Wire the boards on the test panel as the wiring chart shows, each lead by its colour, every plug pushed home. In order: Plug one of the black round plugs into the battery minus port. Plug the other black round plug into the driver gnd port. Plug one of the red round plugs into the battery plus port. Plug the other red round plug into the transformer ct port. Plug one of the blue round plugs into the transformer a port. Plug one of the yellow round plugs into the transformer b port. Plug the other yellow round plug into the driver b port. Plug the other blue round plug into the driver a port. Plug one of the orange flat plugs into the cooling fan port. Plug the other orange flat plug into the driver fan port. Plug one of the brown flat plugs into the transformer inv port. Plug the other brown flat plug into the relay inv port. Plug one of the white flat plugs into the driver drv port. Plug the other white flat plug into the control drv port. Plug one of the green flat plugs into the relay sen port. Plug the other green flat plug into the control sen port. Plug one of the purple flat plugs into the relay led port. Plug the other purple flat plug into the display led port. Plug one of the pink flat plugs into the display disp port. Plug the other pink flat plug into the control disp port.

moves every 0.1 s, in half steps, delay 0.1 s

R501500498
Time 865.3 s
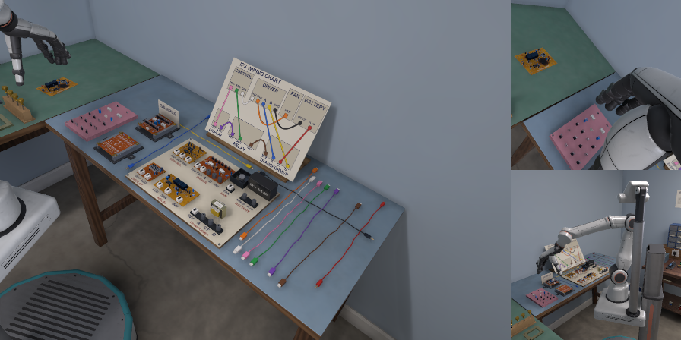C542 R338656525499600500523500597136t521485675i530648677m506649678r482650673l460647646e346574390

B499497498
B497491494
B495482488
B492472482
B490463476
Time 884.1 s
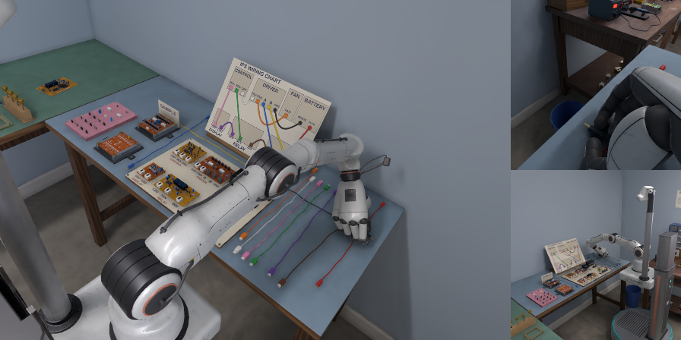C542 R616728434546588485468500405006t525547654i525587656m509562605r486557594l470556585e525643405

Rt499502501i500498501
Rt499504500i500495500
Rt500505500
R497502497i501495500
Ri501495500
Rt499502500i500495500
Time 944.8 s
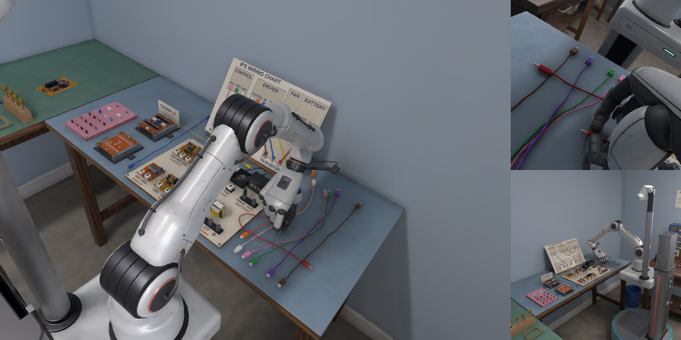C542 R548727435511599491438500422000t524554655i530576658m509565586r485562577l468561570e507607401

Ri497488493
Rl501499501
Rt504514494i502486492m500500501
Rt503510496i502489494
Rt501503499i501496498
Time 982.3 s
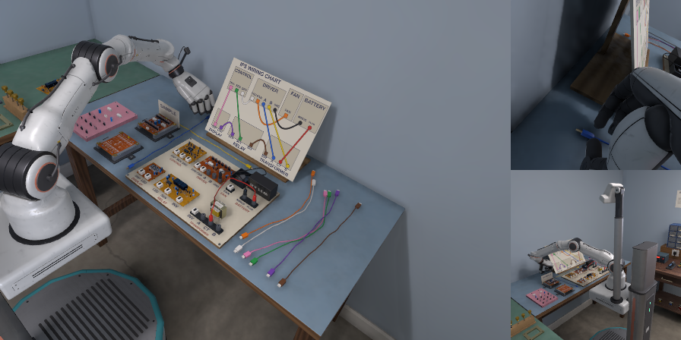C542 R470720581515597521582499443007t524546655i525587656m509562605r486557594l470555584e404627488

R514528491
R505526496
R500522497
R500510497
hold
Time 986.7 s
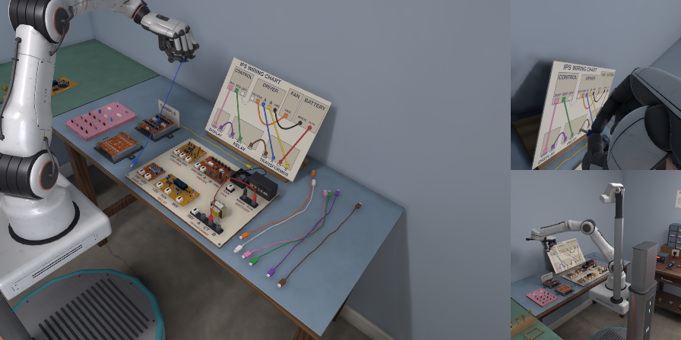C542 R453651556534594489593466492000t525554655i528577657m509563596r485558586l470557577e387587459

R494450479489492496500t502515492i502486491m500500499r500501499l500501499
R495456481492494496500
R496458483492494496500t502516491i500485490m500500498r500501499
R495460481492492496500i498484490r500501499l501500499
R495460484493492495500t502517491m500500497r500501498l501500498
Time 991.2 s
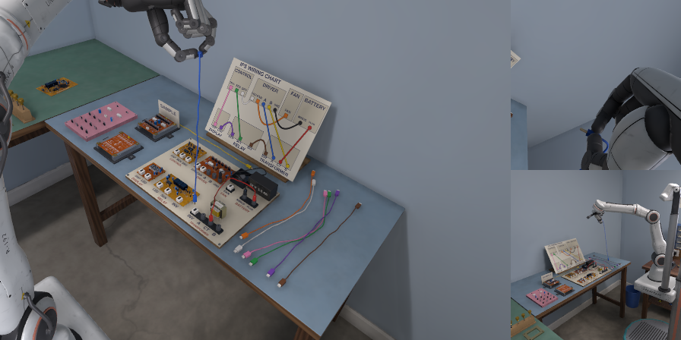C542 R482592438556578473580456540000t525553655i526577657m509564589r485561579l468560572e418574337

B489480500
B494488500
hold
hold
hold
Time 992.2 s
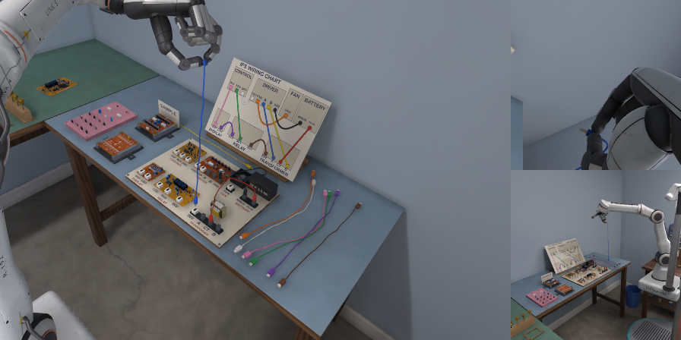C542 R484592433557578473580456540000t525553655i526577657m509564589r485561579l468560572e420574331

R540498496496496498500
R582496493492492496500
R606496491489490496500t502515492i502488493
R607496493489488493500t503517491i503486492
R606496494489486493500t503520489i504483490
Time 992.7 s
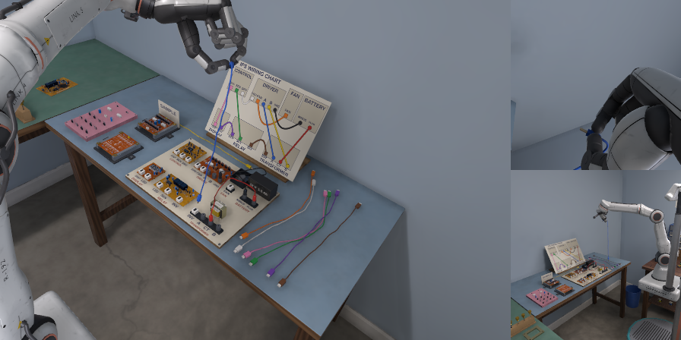C542 R501592432560575470577457547000t525553655i526577657m509564589r485561579l468560572e423574330

R610496493489486493500t503522487i504481488
R609496491491488492500t504525485i505479486
R610500493491486492500t504527483i505476484
R606506494491486492500
R607514493491486492500
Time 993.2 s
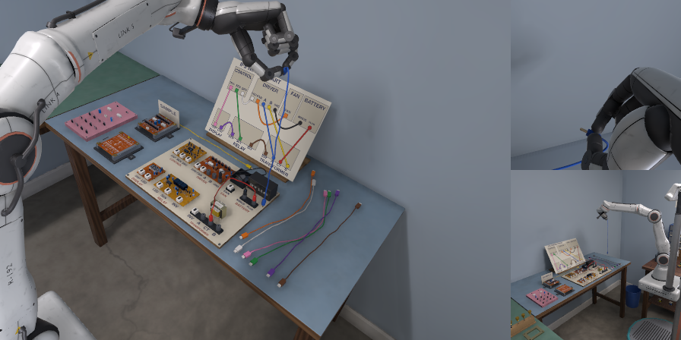C542 R531591431567568469569460560000t525554655i526577657m509564589r485561579l468560572e429575331

R603526491491486492500
R599538489491486492500
R588554491491488492500
R578570491489486493500
R555588494489486493500
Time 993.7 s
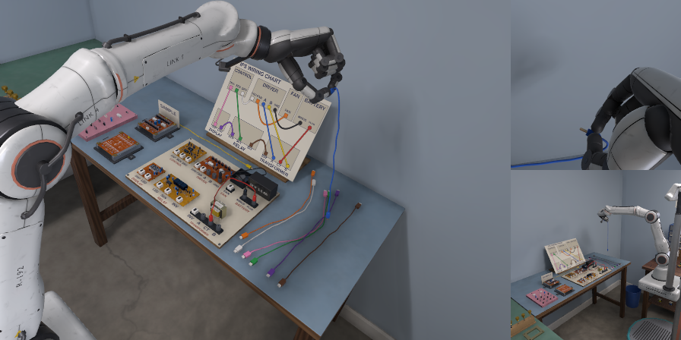C542 R559604429574561470559464573000t525554655i527577657m509564589r485561579l468560572e438577334

R531600493489486493500
R500608497488486492500
R474602500488488492500
R441584504489488493500
R420564506489488496500
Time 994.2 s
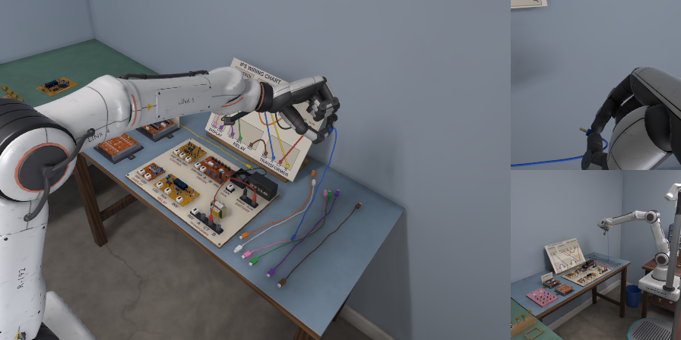C542 R559628429580553472549469582000t525554655i527577657m509564589r485561579l468560572e438577334

R404544506489488496500
R396536505488488494500
R394528506486490496500
R394528506487490497500
R395528508487490497500
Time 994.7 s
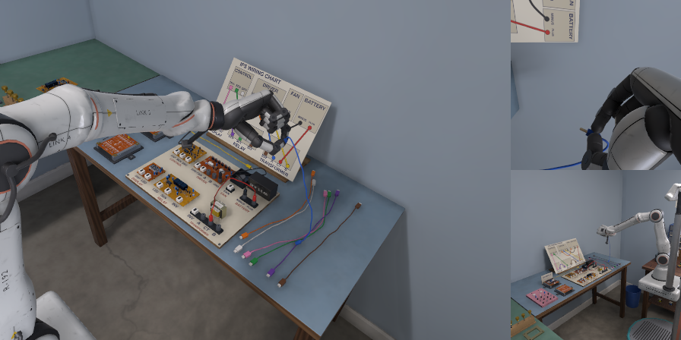C542 R533639432586545477537475590000t525554655i527577657m509564589r485561579l468560572e430574328

R397530506487490497500
R397536506486490496500
R404546503486492496500
R417562503487492497500
R430578500487490497500
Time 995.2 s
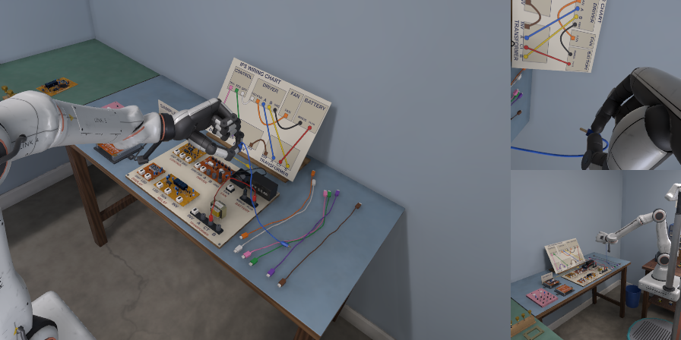C542 R504652434591538482525485596000t525554655i527577657m509564589r485561579l468560572e423573326

R445594499486490496500
R456598497488490494500
R463602496488490494500
R463604496489488496500
R463604496487488497500
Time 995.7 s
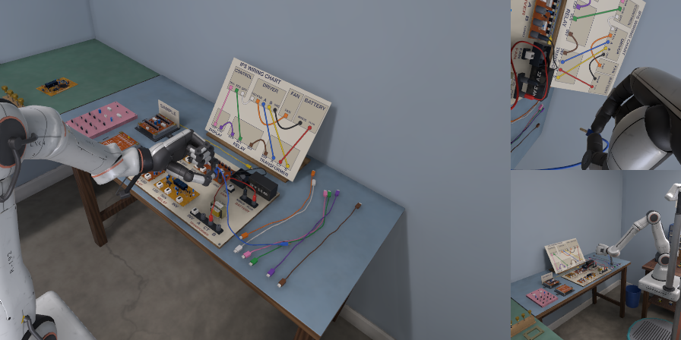C542 R492675435594532487515494599000t525554655i527577657m509564589r485561579l468560572e423576337

R468600495487490497500
R476588496489490496500
R486572496492492496500
R495538497
R497512497498498501500t504525484i504478485
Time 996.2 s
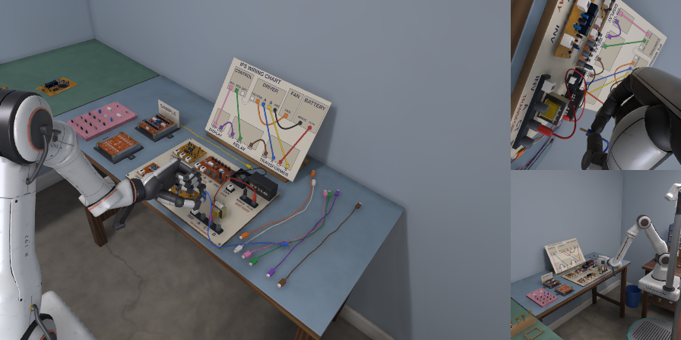C542 R486699435596527493507503600000t525554655i527577657m509564589r485561579l468560572e422585354

Ri504477485
Rt504522487i504481488m500501499r500500499
Rt503518490i503484491m500501497r500501497l500501499
Rt502514493i502488494
R502504499501500502500t502513493i502489494m500500499r500501499
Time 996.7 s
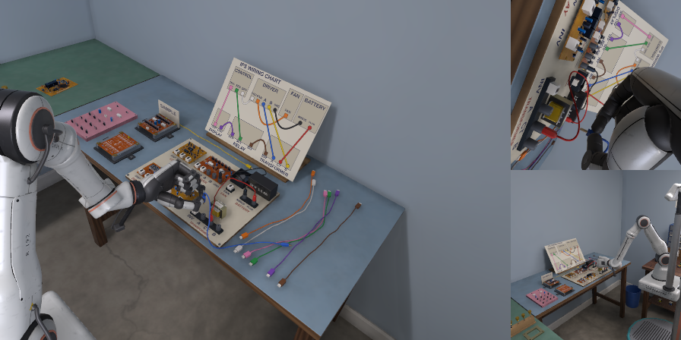C542 R485699435596527493506503600000t525554655i526577657m509565587r486562578l468560571e422585355

R503524500501500504500m500500501r500500501l501499501
R503540500499500506500
R500542500499500506500
R500534500501500504500
R502526499m500499501
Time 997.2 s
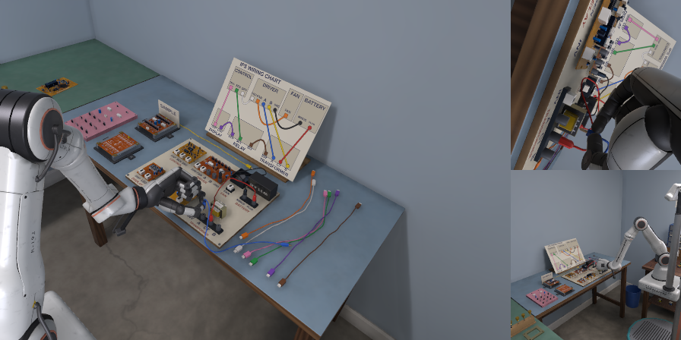C542 R485707435595531493506504600000t525554655i526577657m509565587r486562579l468560571e422589360

R500522497
R500518497
R500512497
hold
hold
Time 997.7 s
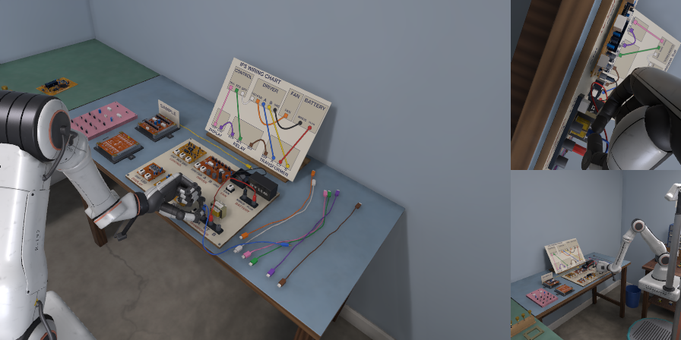C542 R485713435595531493506503600000t525554655i526577657m509564588r486562579l468560571e423592364

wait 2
R500504497
R500510497
R500512497t502514492i502488493
R502512496t503517490i503485491m500500501l501500501
R502516496t504519489i504483490
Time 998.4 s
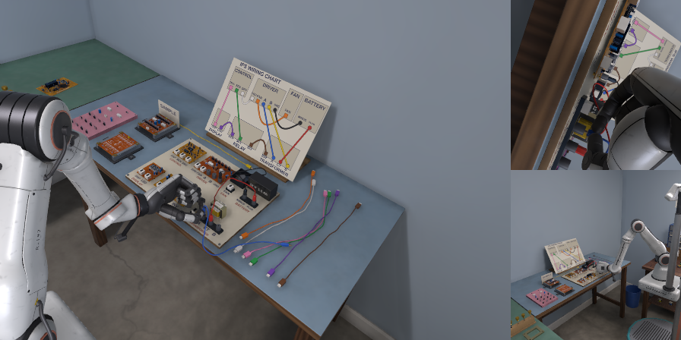C542 R485714435595531493506503600000t524554655i526577657m509564588r486562579l468560571e423593366

R502516496t504522487i504480488
R502512496t505524486i505478486
Rt506527484i506476484
Rt505526485i506475483
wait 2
R502506496t503514493i503486492
R502502496t501500500i500499500
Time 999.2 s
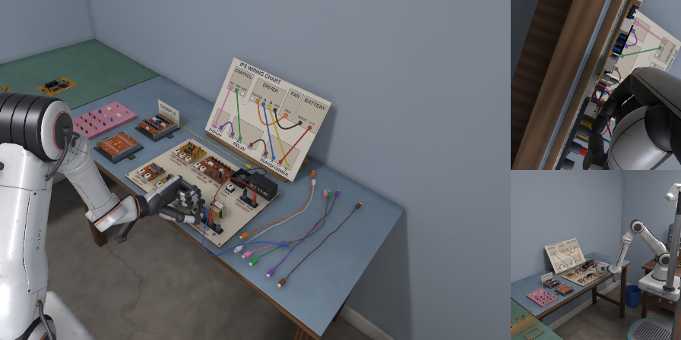C542 R485715435595532493506503600000t523554654i526577657m509564589r486562579l469560572e423594367

Rt500499500i500501500
R502502496t500498500i500502500
Rt500498500i500502500
R500498497t500497500i500503500
R492490499t500492500i498509499m500499506r500498505l501498504
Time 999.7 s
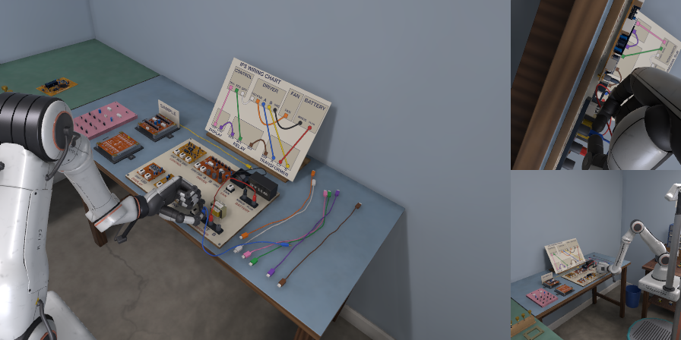C542 R485716435595531493506503600000t524552655i526580657m509564589r486562579l469560572e423594367

R480480501t500494500i498510499m500499508r500499506l500498504
R474470500501500502500t501497500i499505499m500500508r500498505l501497508
R474462500m499500508r500496506l500499505
R474450500i500498500m499499507r500497506l501500504
R473448499502500499500m500500503r500500503l501500502
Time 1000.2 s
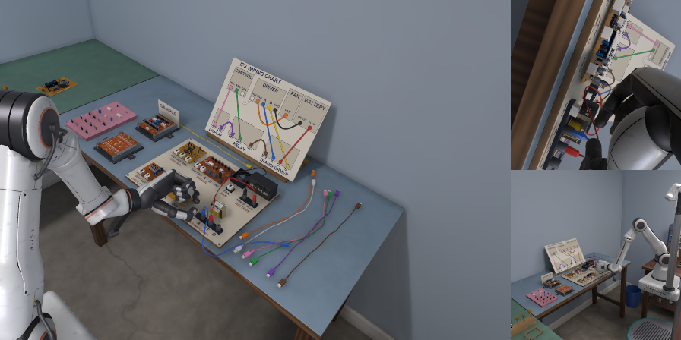C542 R480709436595532493506503600008t524546655i525589656m509562601r486557588l469556580e420590362

R483464498m500500503r500500503l501500502
Rm500500503r500500503l500500502
R502498499l500500502
Rr500500502
Rl501499501
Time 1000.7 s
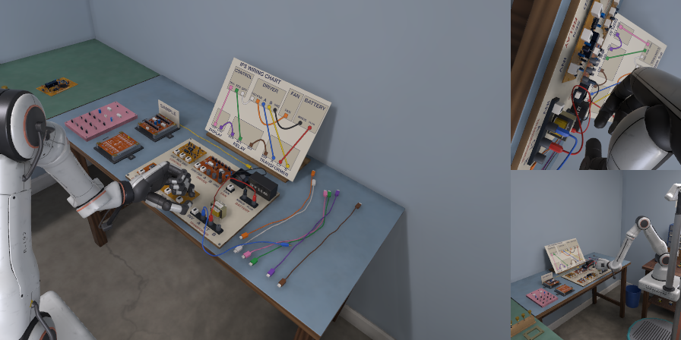C542 R477703436595532494506502600007t524546655i525588657m509561605r486557593l470556584e418586357

Rr500500501l501499501
R500500500
hold
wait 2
R500476500504506515500t500501499i500498499
R500454503507510531500t501505498i501495498m500500497r500500497l500500498
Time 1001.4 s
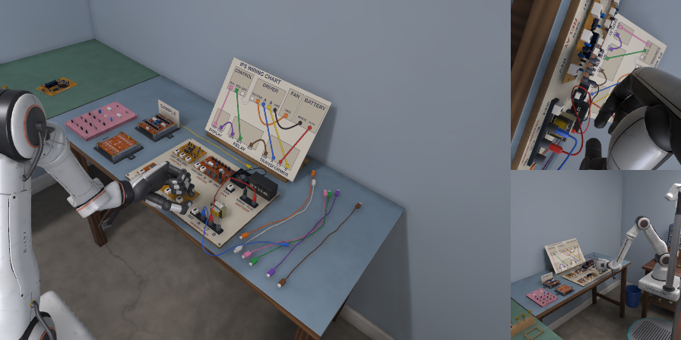C542 R476702436593535492508502600007t524546654i525588656m509561605r486557594l470555584e418585355

R498444510509512536500t500502499i500498499m500501500r499500500l501500500
R494448515509512536500t500504499i501495499m500500497r500500497l500500498
R490454523511512535500t499497501i499502501m500500502r500500502l500500501
R488458530511510535500l500500501
R485466533509510536500
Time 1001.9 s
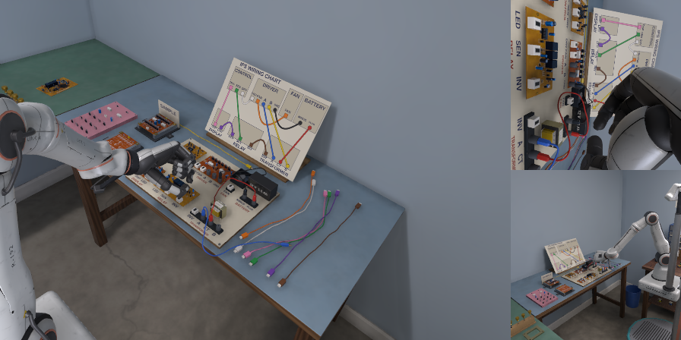C542 R474691441578562488517498598003t524549654i525585656m509561604r486557593l469555583e420578341

R485472535509512536500t500499501
R483478537509512534500
R483484539509510534500
R482486541509510534500
R482488538509510534500
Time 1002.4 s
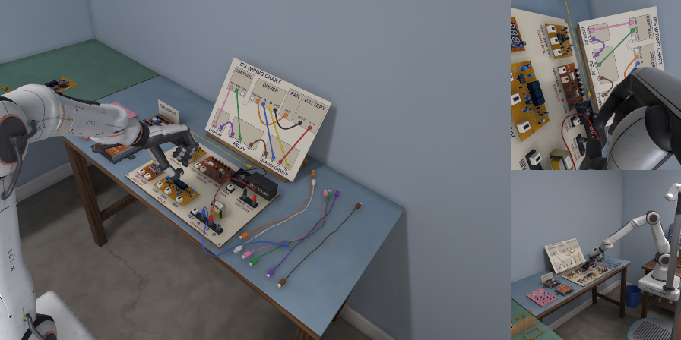C542 R467686453550586487529498596006t524546655i525587656m509561605r486557594l470555584e423577339

R483490537511510532500
R483492537511510532500
R483492537509512534500
R484492534510510531500
R490494519507506518500
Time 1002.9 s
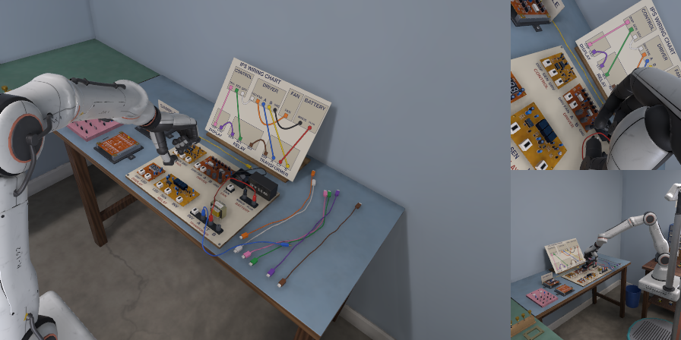C542 R460685464521597491539500592006t524547655i525587656m509561605r486557594l470555584e425579344

R498496504503502507500
hold
hold
R499498496
B505504500
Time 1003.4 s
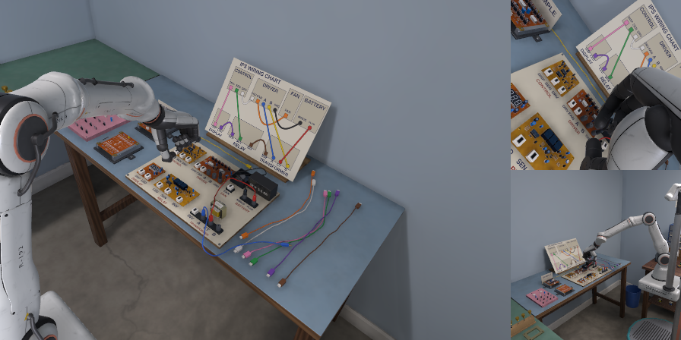C542 R460685465518598492540500592006t524547655i525587656m509561605r486557594l470555584e426579344

B513512500
B522520500
B529527500
B536534500
R500498500 B542539500
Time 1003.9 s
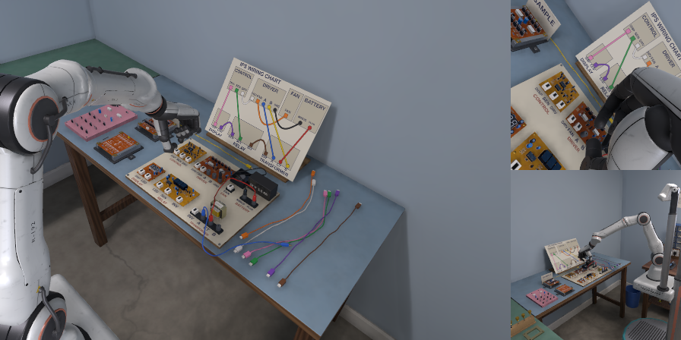C542 R459685478518598493540500592006t524547655i525587656m509561605r486557594l470555584e425579355

B546542500
B547543500
B547544500
B546543500
B542540500
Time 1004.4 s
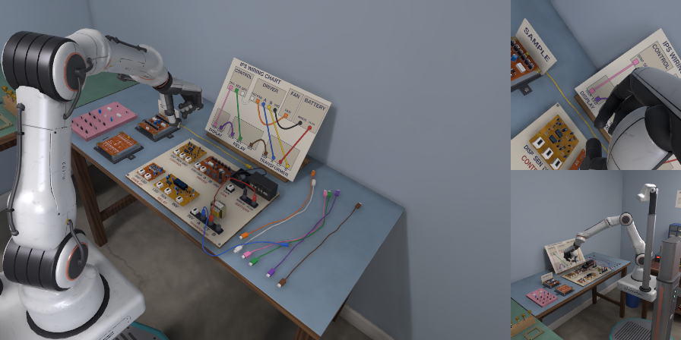C542 R457685513518598492540500592006t524547655i525587656m509561605r486557594l470555584e423579389

B538535500
B532530500
B524522500
B516515500
B508507500
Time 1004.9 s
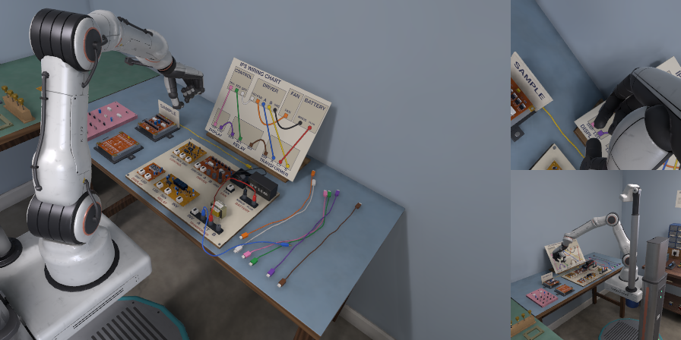C542 R456685538518598492540500592006t524547655i525587656m509561605r486557594l470555584e422579416

hold
hold
hold
hold
hold
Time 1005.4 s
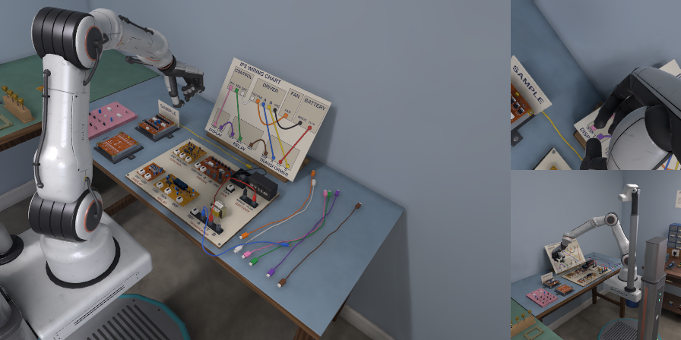C542 R456685538518598492540500592006t524547655i525587656m509561605r486557594l470555584e422579417

hold
R500540510
R500582523
R501606530
R501598530502500499500
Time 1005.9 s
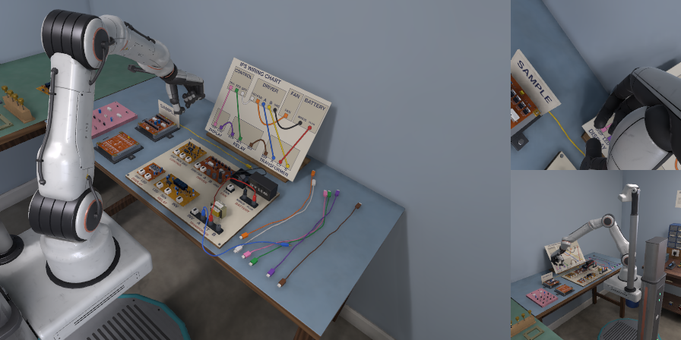C542 R456699543518598491540501592006t524547655i525587656m509561605r486557594l470555584e423584427

R499594524
R500582516
R501548507
R500516500
hold
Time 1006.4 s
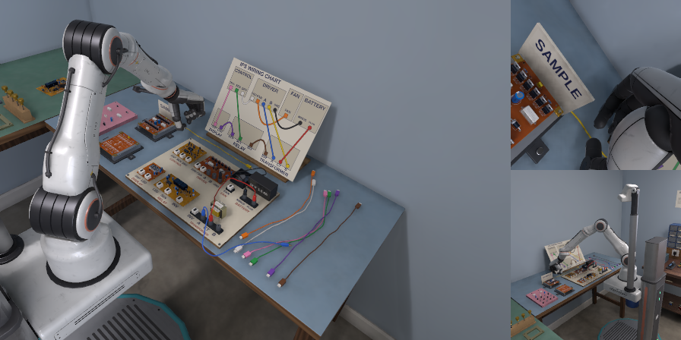C542 R456717547518598492540501592006t524547655i525587656m509561605r486557594l470555584e424592437

hold
R504512515
R507526531502498499500
R508532532
R506524523
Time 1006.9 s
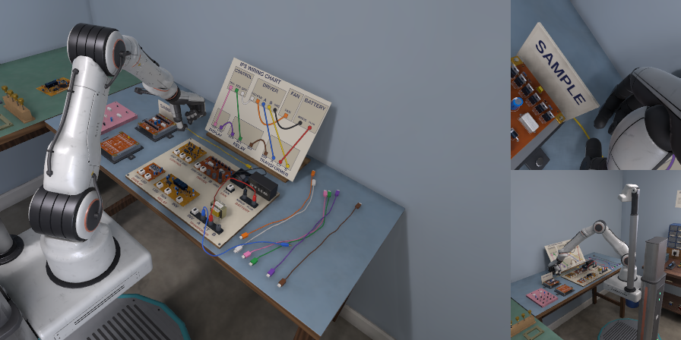C542 R456720552519598492539500592006t524547655i525587656m509561605r486557594l470555584e425595440

R504522515
R502522506
R500518500
R500514497
R500508497
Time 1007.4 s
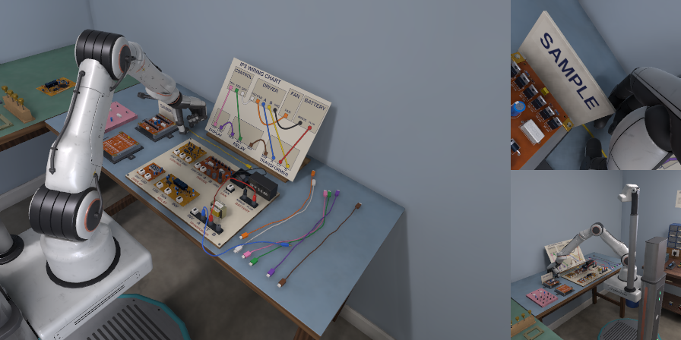C542 R457727555519598493539499592006t524547655i525587656m509561605r486557594l470555584e426600445

hold
Ri500500501
hold
Rt500503500i500498501
Rt500505500i500496501
Rt500505500
Rt500504500i500495500
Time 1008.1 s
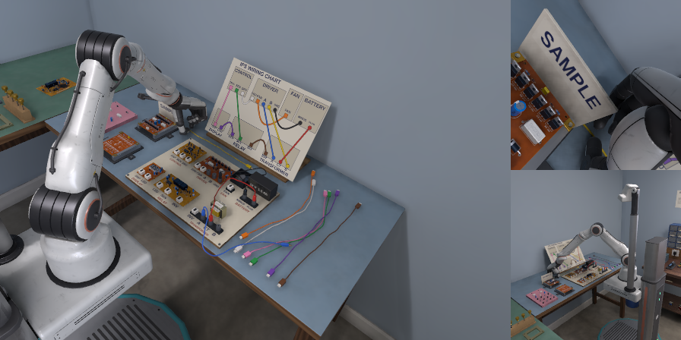C542 R457727555519598493539499592003t524549655i525585656m509561605r486557594l470555584e426600446

Rt500503500i500495500
Rt500503500
Rt500503500i500496501
Rt500504500i500496501
Rt500504500i500496501
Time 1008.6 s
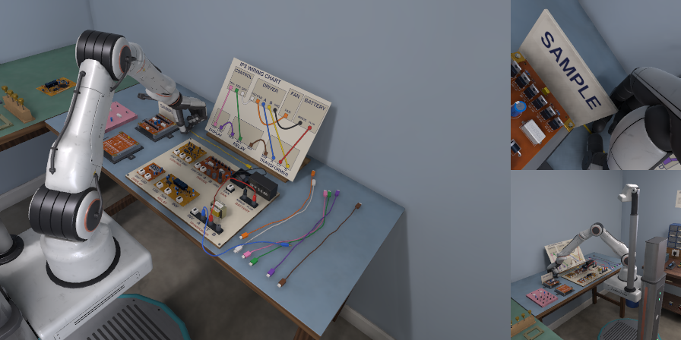C542 R457727555519598493539499592000t524554655i526579656m509561605r486557594l470555584e426600446

Rt500504499i500496500
Rt501503498i501497499m500501500r500500499l501500499
Rt501506497i501494497m500500496r500500496l501500496
Rt501508496i501491496m500500495r500500496
Ri501492496m500500495r500500496l501501496
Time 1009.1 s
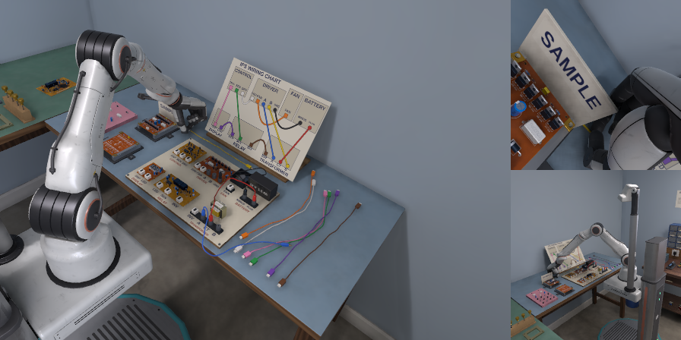C542 R457727555519598493539499592000t524559654i527575656m509562602r486557591l470556582e426600446

Rm500500495r500500496l501501496
Rm500500496r500500496
Rm500500496r500501496l500501497
Rm500500496r500501496l500501497
Rm500500496r500501496l500501497
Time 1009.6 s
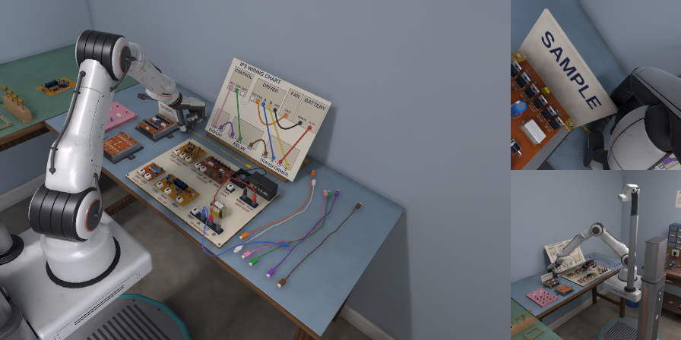C542 R457727555519598493539499592000t524559654i527575656m509562595r486557585l470557577e426600446

Rm500500496r499501496l500501497
Rm500501497
R501498494m500501497r499502498l500501498
R501484494m500502498l500501499
R502468496501500504500r500502499
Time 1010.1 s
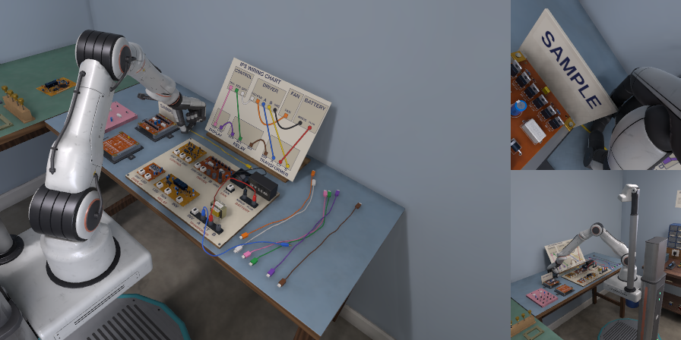C542 R457726555519598493539499592000t524559654i527575656m510563589r486559580l469559573e426600445

R502450499506498511500r500502499
R502442496510496515500i501493497
R500436497514496517500t501506497i501494497
R502438496514498517500t501507497i501493497
R500440497514498514500t501508496i501492496
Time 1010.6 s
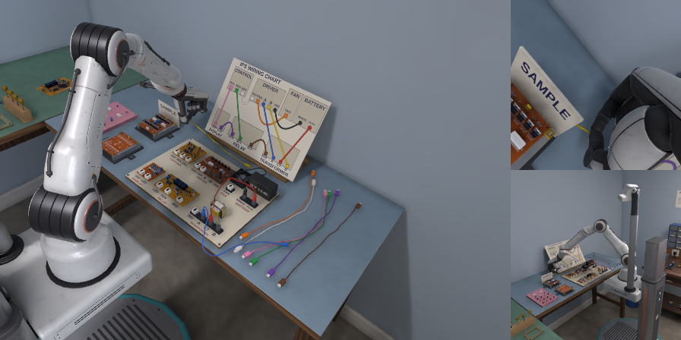C542 R457711555507600503537495593000t524559654i527574656m510564589r486561580l469559572e428592436

R500440497517496512500
R501440502519496510500
R503446507519498508500i501493496
R502468524518500506500i501492496
R500490538517500505500t501506497i501495497
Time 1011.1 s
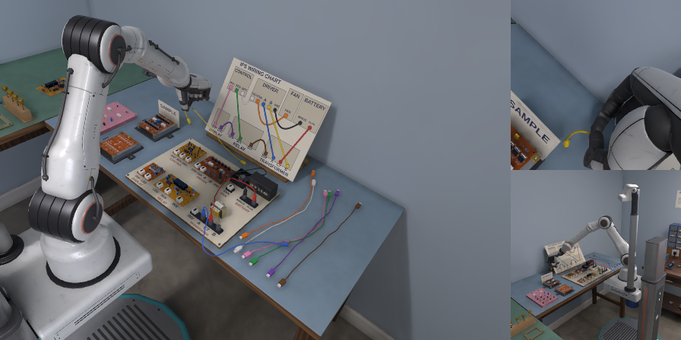C542 R457698558499598518536483592000t524559654i527574656m510564589r486561580l469559572e429586429

R501514546515500503500t501505498i501495498
R501528543513502503500t501506497i501495497
R500530538511502501500t501507497i501494497
R501522533510504500500t501508496i501493496
R498516530510504497500t502509496i502492496
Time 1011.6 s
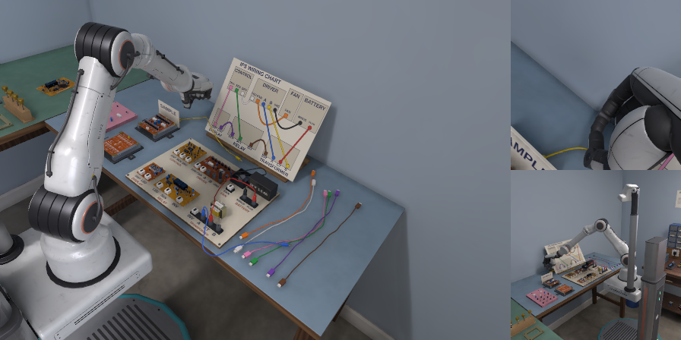C542 R457703571497596529537474589000t524559654i526575657m510564589r486561580l469559572e431593438

R495514538511504494500
R492514548512506493500
R490508554514506491500i501491495
R484500554512508490500t501507496i500493496m500500499r499501498l500500499
R483494555512508490500t500502499i500498499m500501497r500501497l500501498
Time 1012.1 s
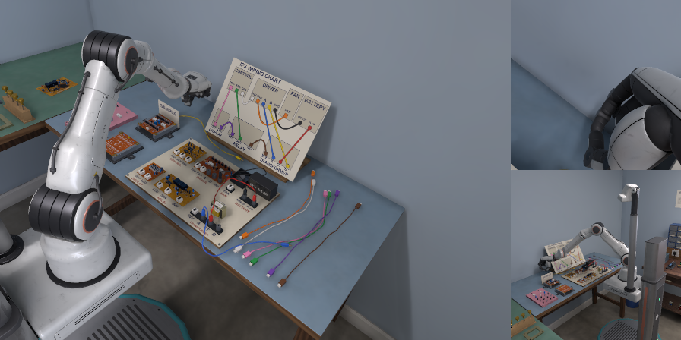C542 R456706583504592538539464585000t524559654i527575657m510564589r486561579l469559572e430600445

R486498550511510491500t501500499i501499499m500500501r500500501l501500501
R501510517504514492500m500499505r500499504l501498503
R512518480497516490500i500499499m499498507r500498505l501498505
R520504458494518489500t500501499m499499505r500498504l501498504
R522482454492520491500m500499504r500499503l501499503
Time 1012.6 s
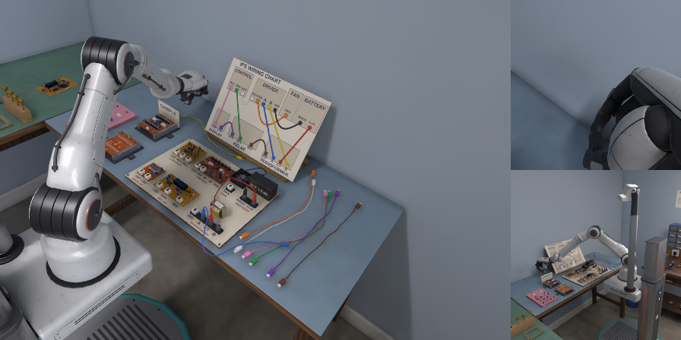C542 R457709588517591538545458579000t524557654i527575657m509563593r486560583l469558575e426606451

R520464458494520492500
R516454466494518492500r500500501
R516450469492518493500r500500501
R516456469489518496500
R513492474483518498500
